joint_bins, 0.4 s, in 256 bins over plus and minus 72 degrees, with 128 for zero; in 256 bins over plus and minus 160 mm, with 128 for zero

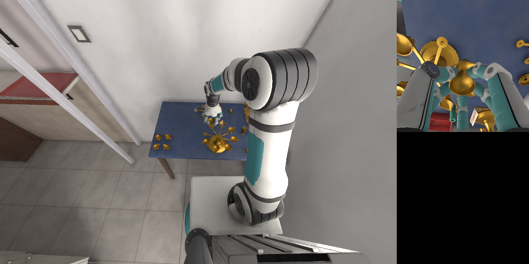R joints -13 23 112 -5 45 64, 540 94 181, 1 -6 -100, 68 -73 5, 33, tips 0 -25 146, 22 -7 146, 13 19 146, -16 21 146, -24 -8 146. Torso joints 692. Base. Camera 13 187 845, 55 -1 -84, -1 -100 0

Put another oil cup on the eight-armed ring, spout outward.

117 126 137 126 125 174 29 128 128 128 128 128 128 128 128 128 128 128 128 128 128 128 128 128 128 128
